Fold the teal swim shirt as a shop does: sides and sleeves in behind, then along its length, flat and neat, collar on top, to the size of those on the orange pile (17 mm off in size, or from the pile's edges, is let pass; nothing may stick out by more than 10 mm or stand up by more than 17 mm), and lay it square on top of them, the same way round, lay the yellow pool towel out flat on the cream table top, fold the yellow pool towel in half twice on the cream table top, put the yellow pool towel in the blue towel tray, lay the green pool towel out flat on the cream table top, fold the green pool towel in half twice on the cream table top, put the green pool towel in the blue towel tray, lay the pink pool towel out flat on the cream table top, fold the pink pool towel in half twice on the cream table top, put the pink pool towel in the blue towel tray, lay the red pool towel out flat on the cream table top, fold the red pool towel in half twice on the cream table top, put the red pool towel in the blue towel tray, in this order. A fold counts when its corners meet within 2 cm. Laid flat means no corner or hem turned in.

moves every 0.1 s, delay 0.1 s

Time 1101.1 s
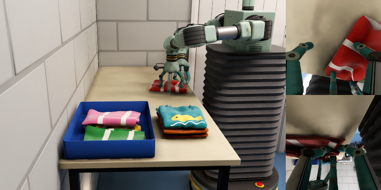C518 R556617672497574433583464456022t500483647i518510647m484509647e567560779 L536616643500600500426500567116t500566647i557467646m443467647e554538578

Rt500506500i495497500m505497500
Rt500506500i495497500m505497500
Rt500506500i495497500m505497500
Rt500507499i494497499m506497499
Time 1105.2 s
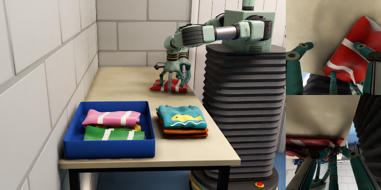C518 R558616676497574433583464456006t500491649i510507648m490507648e570558783 L537616647500600500426500567116t500566647i557467646m443467647e553538581

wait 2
Rt500513493i486491491m515490491
Rt500500496i497497495m503497495
Rt500486498i509504498m490504498
Rt500481499i514507499m486507499
Rt500481499i515509500m485509499
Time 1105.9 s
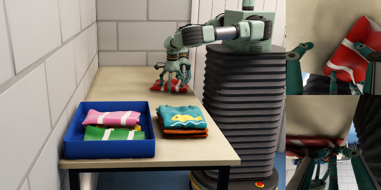C518 R559616676497574433583464456010t500488647i512506646m489507646e571558783 L537616647500600500426500567116t500566647i557467646m443467647e553538582

Rt500490500i509506501m490506501
Rt500498500i503502500m496502500
hold
Rt500504499i494497498m506497498
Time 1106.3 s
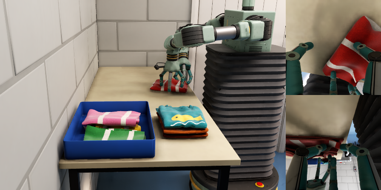C518 R559616676497574433583464456041t500471647i525514646m475514647e571558783 L537616648500600500426500567116t500566647i557467646m443467647e553538582

Rt500509496i487493495m513493495
Rt500510496i487492495m514492495
Rt500505499i493496498m507496498
R501498500t500500501i500500501m500500501
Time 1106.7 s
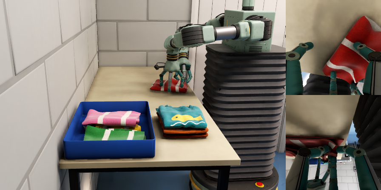C518 R559616676497574433583464456018t500480643i513508642m486508642e571558783 L537616647500600500426500567116t500566647i557467646m443467647e553538582

Rt500498502i503502502m497502502
R502498501i503502502m497502502
R502499502t500499501i503501502m497501502
R502499503t500499501i502501502m497501502
R502499504i502501501
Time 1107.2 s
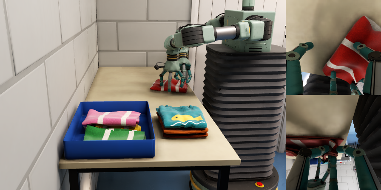C518 R559616677497574433583464456023t500479645i516509645m484509645e571558784 L537616647500600500426500567116t500566647i557467646m443467647e553538582

R502499505
R503499506
R503499507
R503499508
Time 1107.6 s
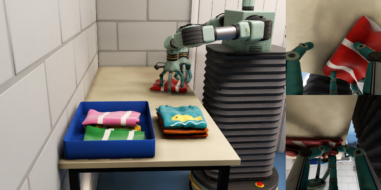C518 R559616678497574433583464456026t500478646i518510646m482510646e572557785 L537616647500600500426500567116t500566647i557467646m443467647e553538582

R503499510
R504498511
R503497513t500496501i505503501m495503501
R502496514t500494501i506504501m494504501
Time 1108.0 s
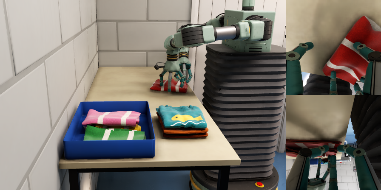C518 R560616682497574433583464456026t500478646i518510646m482510646e575556788 L537616647500600500426500567116t500566647i557467646m443467647e553538582

R501495514
R500494514t500497500e508487510
R500493511i502501500
R500495507
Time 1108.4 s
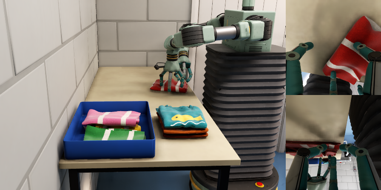C518 R560615686497574433583464456039t500472647i523514647m477514647e578553791 L537616648500600500426500567116t500566647i557467646m443467647e553538582

hold
hold
hold
R502497498
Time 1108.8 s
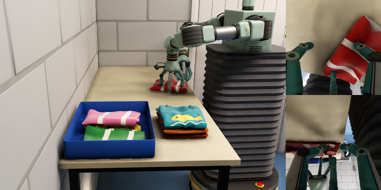C518 R560614688497574433583464456040t500472647i524514647m476514647e579551793 L537616647500600500426500567116t500566647i557467646m443467647e553538582

R503495496
R504492494
R505491492
R505490490
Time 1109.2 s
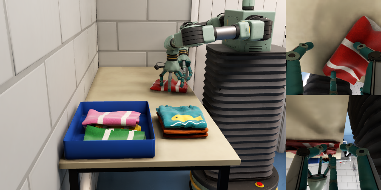C518 R560613687497574433583464456040t500472647i524514647m476514647e579551792 L537616648500600500426500567116t500566647i557467646m443467647e553538582

R506490488
R506492486
R507493484
R507495482
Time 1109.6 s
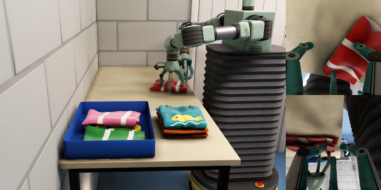C518 R562611684497574433583464456040t500472647i524514647m476514647e577552791 L537616647500600500426500567116t500566647i557467646m443467647e553538582

R506496480
R506497480
R505497479
R505499480e484508483
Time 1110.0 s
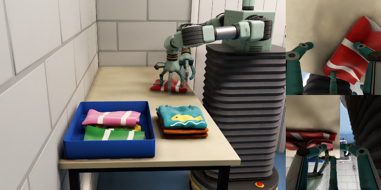C518 R563610678497574433583464456040t500472647i524514647m476514647e573554787 L537616647500600500426500567116t500566647i557467646m443467647e553538582

R504501481e485508483
R503506486e489507486
R502509490
R503511496
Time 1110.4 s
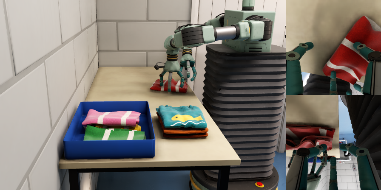C518 R564611673497574433583464456040t500472647i524514647m476514647e568557782 L537616647500600500426500567116t500566647i557467646m443467647e553538582

R503511500
R503510502
R503508502
hold
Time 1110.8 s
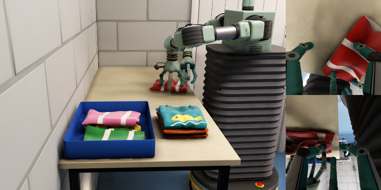C518 R565614673497574433583464456040t500472647i524514647m476514647e569560781 L537616647500600500426500567116t500566647i557467646m443467647e553538582

R502502501
hold
hold
hold
hold
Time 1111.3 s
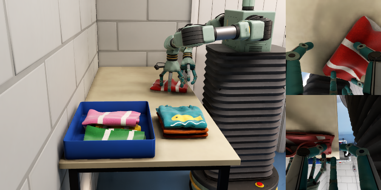C518 R565615673497574433583464456040t500472647i524514647m476514647e570560781 L537616647500600500426500567116t500566647i557467646m443467647e553538582

R501501499
R501502499
R501503499
R501503499
R501503499
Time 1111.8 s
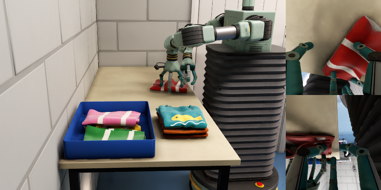C518 R565616673497574433583464456040t500472646i524514647m476514647e570561781 L537616647500600500426500567116t500566647i557467646m443467647e553538582

R502503499
hold
hold
Rt500498501
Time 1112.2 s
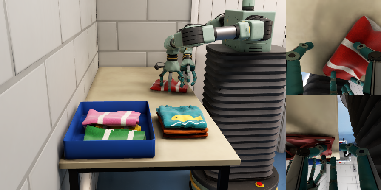C518 R565617673496574433583465456039t500473646i524514647m476514647e570561781 L537616647500600500426500567116t500566647i557467646m443467647e553538582

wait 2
L501492499
Rt500497501 L501486499
L501481500
L502482500
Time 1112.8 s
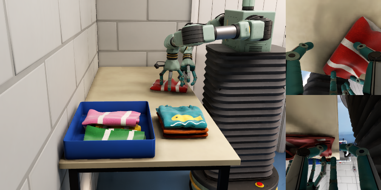C518 R565617673496574433583465456039t500473646i524514647m476514647e570562781 L537614647499600500426500567116t500566647i557467646m443467647e553537581

L502484501500498500500
L501487502500496500500
Rt500497501 L501489504499493500500
L501490507498490500500
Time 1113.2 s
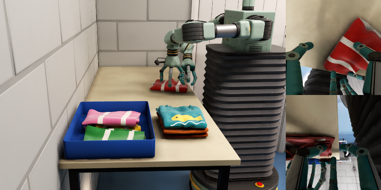C518 R565617673496574433583465456040t500473646i524514647m476514647e570562781 L537609648499600500424500565116t500566647i557467646m443467647e553534581

L501491509498486501500
L501492511498482501500
L501493512497480501500
L501494512497478501500
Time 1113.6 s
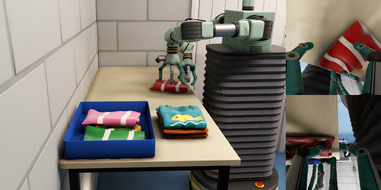C518 R565617673496574433583465456040t500473646i524514647m476514647e570562781 L537607651499600497415500553116t500566647i557467646m443467647e552533585

Rt500496501 L502495512497477502500
L502496510497477502500
L503498508497478502500
L503499506497478502500
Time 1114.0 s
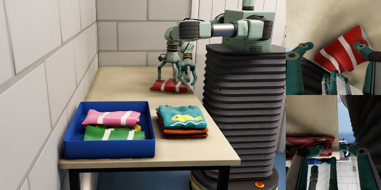C518 R565617673496574433583465456040t500472646i524514647m476514647e570562781 L537605655499600494405500530116t500566647i557467646m443467647e550533590

L504500505498477503500
L504500504498477503500
L505500504497477503500
L505500503497477503500
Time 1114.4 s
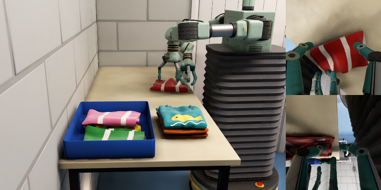C518 R565617673496574433583465456040t500472646i524514647m476514647e570562781 L538606656498600490400498505116t500566647i557467646m443467647e550534593

L505501503497478504500
L505501503498480503500
Rt500497502 L506501503498484503500
L506502503498487502500
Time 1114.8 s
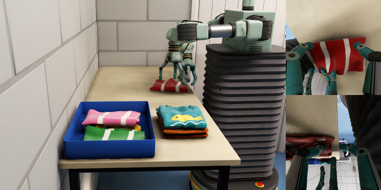C518 R565617673496574433583465456040t500472646i524514647m476514647e570562781 L539606657497599487402495482116t500566647i557467646m443467647e549535596

L506502503499490502500
L505503503499493501500
R501501499t500496501 L505506503
L505509503
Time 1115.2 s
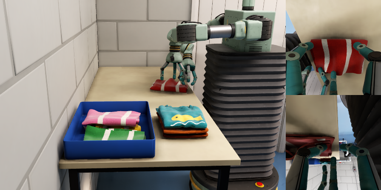C518 R565617673496574433583465456040t500472647i524514647m476514647e570562781 L541607659497599485405492471116t500566647i557467646m443467647e549537598

L505514504500499500500
R501500499 L504516504
Rt500496501 L504513503
hold
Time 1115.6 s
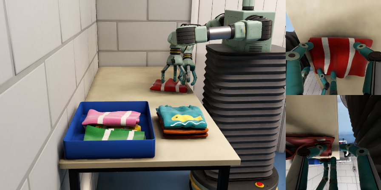C518 R565617673496574433583465456040t500472647i524514647m476514647e570562781 L542612660497599485405493470116t500566647i557467646m443467647e549540600

hold
hold
Rt500495500 L501499499
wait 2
Rt500496501
hold
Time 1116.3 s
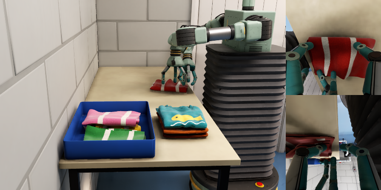C518 R565617673497574433583465457040t500472646i524514647m476514647e570562781 L542613660497599485405492470116t500566647i557467646m443467647e549541600

R501501500t500496502 L500498498
hold
hold
L501499499
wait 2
L501502500
Rt500496502 L501504501
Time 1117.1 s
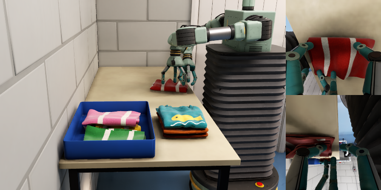C518 R565617673496574433583465457040t500472646i524514647m476514647e570562781 L542613660497599485405492470116t500566647i557467646m443467647e549541600

L500506502
L498505502
L495504502
L493502502
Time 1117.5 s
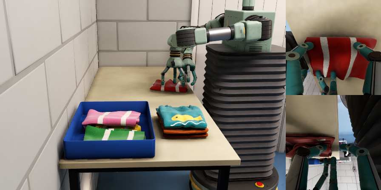C518 R565617673496574433583465457040t500472647i524514647m476514647e570562781 L542615661497599485405493470116t500566647i557467646m443467647e549542601

Rt500495501 L490501502
L489500503
L487499503
L486499504
